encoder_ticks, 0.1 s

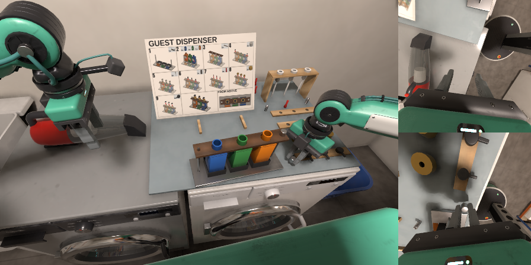R joints 77 84 -91 127 88 -77 -69, 398 -389 50, -6 12 -99, -93 -35 1, 17. L joints 103 45 -84 124 -74 97 -8, 443 158 251, 0 0 -100, -100 -3 0, 54. Torso joints 632. Base. Camera 131 -17 570, 64 -13 -76, -20 -98 0
2925,3008,1010,3489,3045,1170,1263,17,3215,2556,1092,3458,1202,3155,1959,54,632,0,0,2048

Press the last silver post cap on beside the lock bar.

2969,3019,1065,3504,3109,1092,1266,8,3215,2556,1092,3458,1202,3155,1959,54,632,0,0,2048
